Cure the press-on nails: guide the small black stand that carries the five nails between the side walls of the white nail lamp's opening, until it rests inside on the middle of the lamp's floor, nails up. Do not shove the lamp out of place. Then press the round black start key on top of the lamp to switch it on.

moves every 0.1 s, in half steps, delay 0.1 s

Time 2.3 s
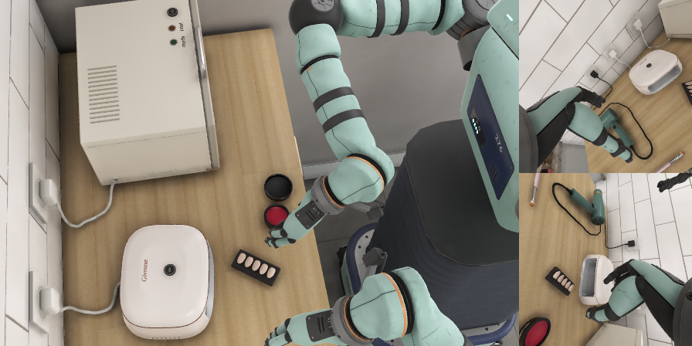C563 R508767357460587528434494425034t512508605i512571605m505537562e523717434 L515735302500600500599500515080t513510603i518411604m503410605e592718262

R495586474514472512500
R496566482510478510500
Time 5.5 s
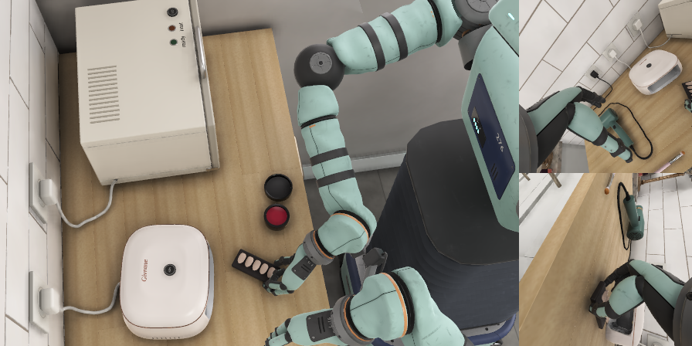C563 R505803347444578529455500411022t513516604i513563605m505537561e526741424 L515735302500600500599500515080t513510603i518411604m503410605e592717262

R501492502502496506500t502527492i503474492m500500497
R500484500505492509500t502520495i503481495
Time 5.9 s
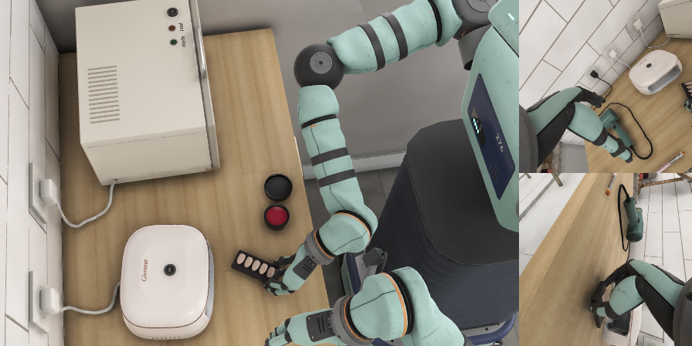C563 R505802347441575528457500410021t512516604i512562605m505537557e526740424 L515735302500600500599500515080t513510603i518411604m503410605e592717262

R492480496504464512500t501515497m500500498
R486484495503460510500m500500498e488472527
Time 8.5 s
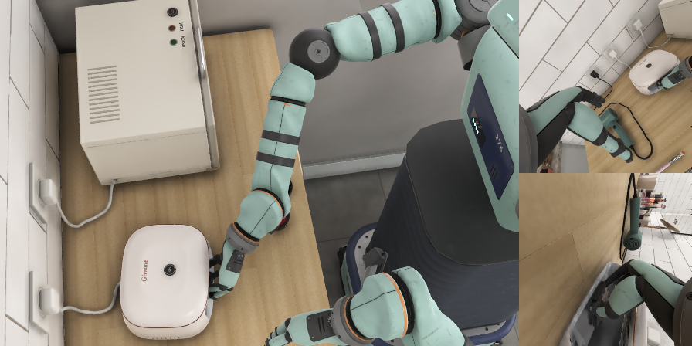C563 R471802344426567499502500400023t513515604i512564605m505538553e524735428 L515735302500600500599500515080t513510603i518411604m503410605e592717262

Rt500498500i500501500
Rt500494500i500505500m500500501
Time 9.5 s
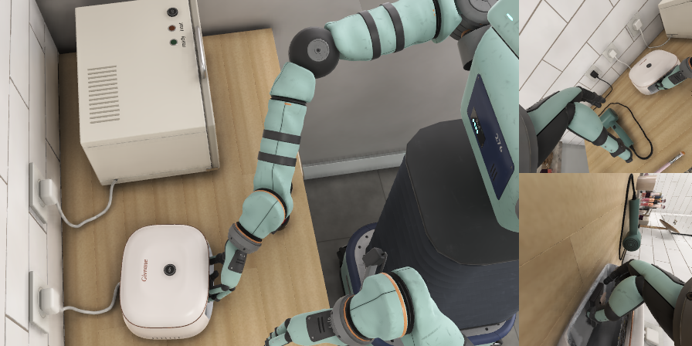C563 R473801343426567499502500400033t512508604i512570605m505537561e524734429 L515735302500600500599500515080t513510603i518411604m503410605e592718262

R547460512503502500500
R543444522506504501500e497444515
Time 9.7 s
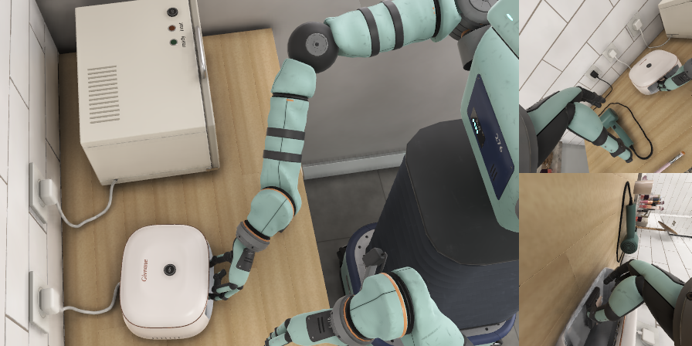C563 R477799344426567498502500400033t513508604i512570605m505536562e523733431 L515735302500600500599500515080t513510603i518411604m503410605e592718262

R531434527506506501500e500432513
R516436528507508499500
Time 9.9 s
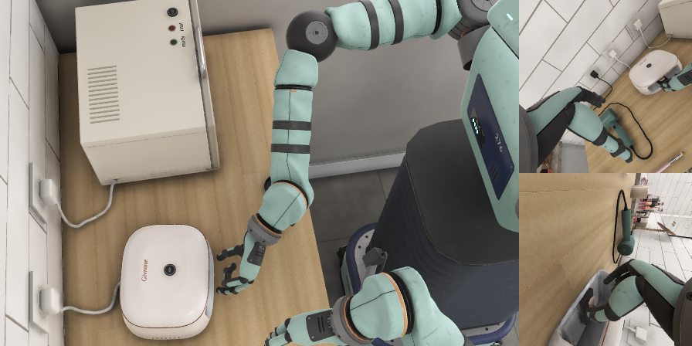C563 R482793346425566501500502400033t513508604i512570605m505536562e523727433 L515735302500600500599500515080t513510603i518411604m503410605e592717262

R506454521504506499500
R501474512
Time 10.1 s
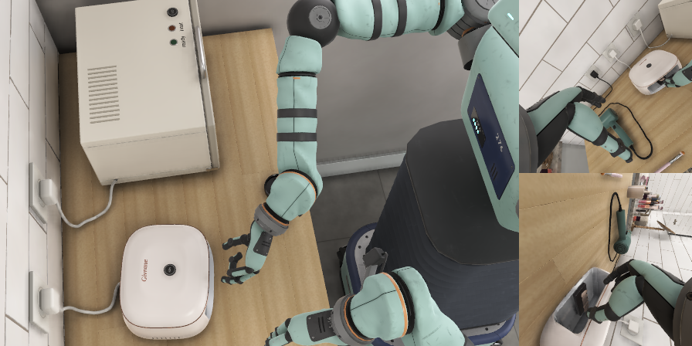C563 R484786349425566505498504400033t513508604i512570605m505536562e523719435 L515735302500600500599500515080t513510603i518411604m503410605e592717262

R501488504502502499500
hold
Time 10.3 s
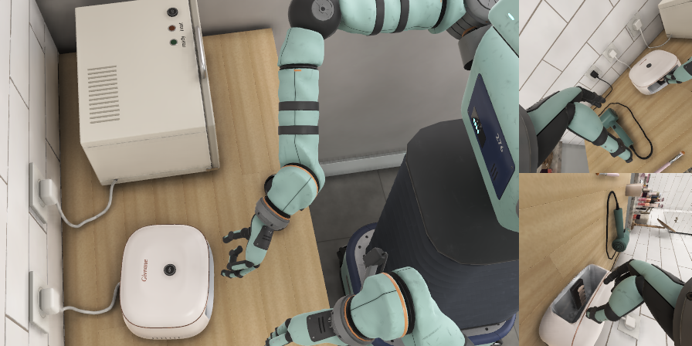C563 R484783350425566506497505400033t513508604i512570605m505536562e523717436 L515735302500600500599500515080t513510603i518411604m503410605e592718262

hold
hold
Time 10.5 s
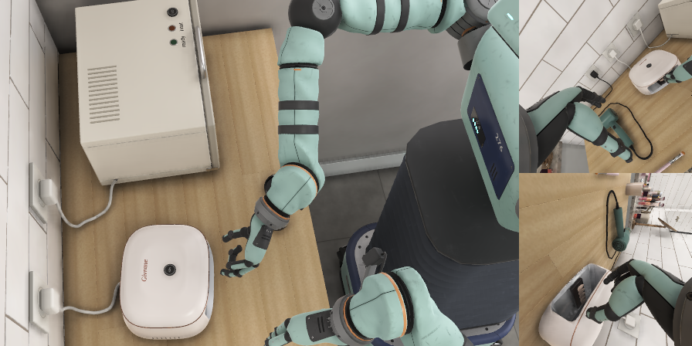C563 R484783350426567506496505400033t513508604i512570605m505536562e523716435 L515735302500600500599500515080t513510603i518411604m503410605e592718262

R496480505501502502500
R488462507503504500500
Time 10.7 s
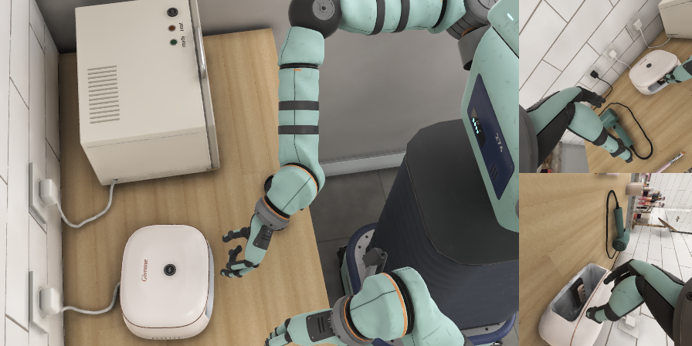C563 R484783350426567507496505400033t513508604i512570605m505536562e523716435 L515735302500600500599500515080t513510603i518411604m503410605e592717262

R474460505504506499500
R460464504506508501500
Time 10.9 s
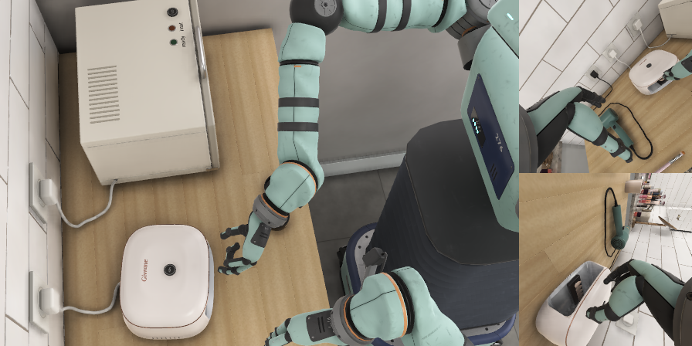C563 R482779351426566509494506400033t513508604i512570605m505536562e524713435 L515735302500600500599500515080t513510603i518411604m503410605e592717262

R446474502506508501500
R437486501506506501500
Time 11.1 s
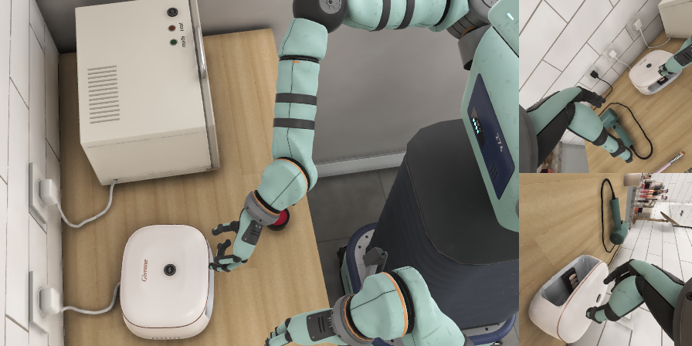C563 R478776351426566512491509401033t513508604i512570605m505536562e525710433 L515735302500600500599500515080t513510603i518411604m503410605e592717262

R437498501506504501500
R446506502e503520465
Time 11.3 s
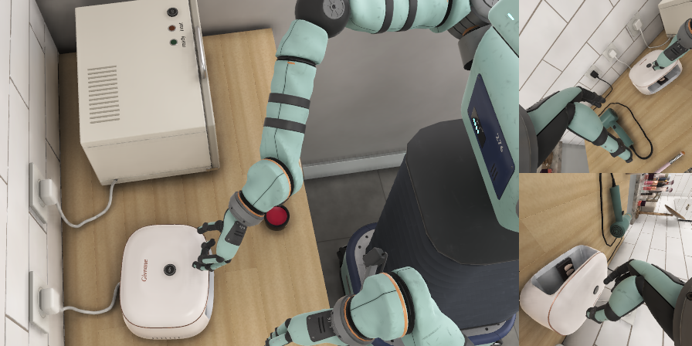C563 R470774351426566516489511401033t513508604i512570605m505536562e526710430 L515735302500600500599500515080t513510603i518411604m503410605e592717262

R463514501500502500500
R478518502
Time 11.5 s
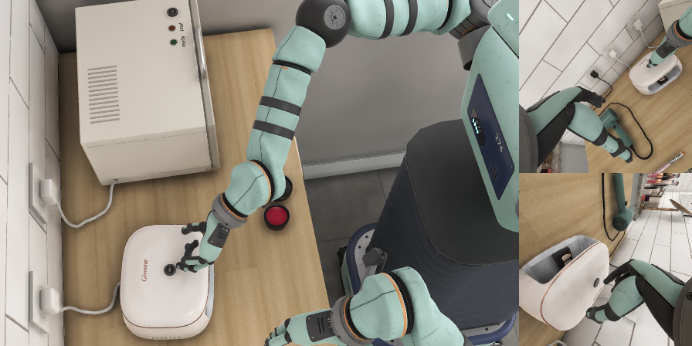C563 R465775351427566517488512401033t513508604i512570605m505536562e526712427 L515735302500600500599500515080t513510603i518411604m503410605e592718262

R490522503 L502496503
R498520504
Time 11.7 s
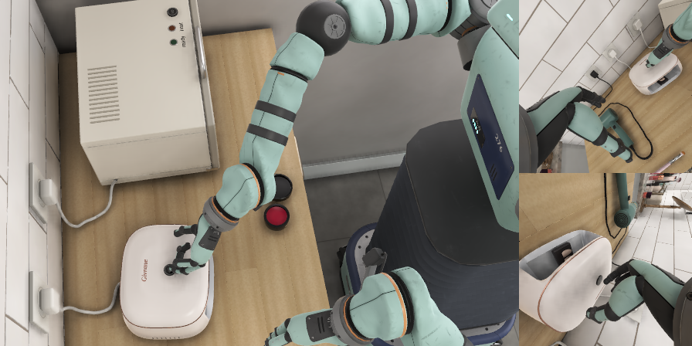C563 R461778350427566518487512402033t513508604i512570605m505536562e526715425 L515735302500600500599500515080t513510603i518411604m503410605e592718262

R502510503
R502502503
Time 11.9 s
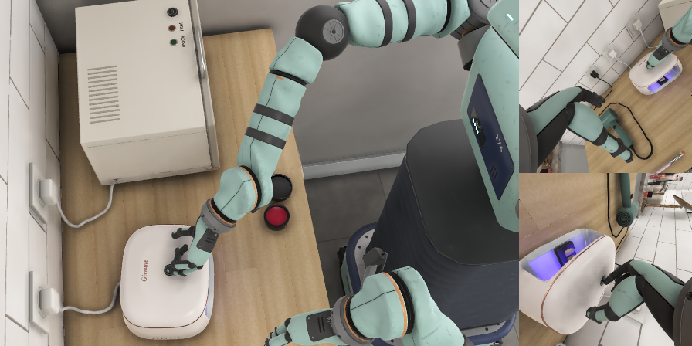C563 R460780350427566517487512402033t513508604i511570605m505536562e526717425 L515735302500600500599500515080t513510603i518411604m503410605e592717262

R502488503i502501501
R505470504t500498500i502503501
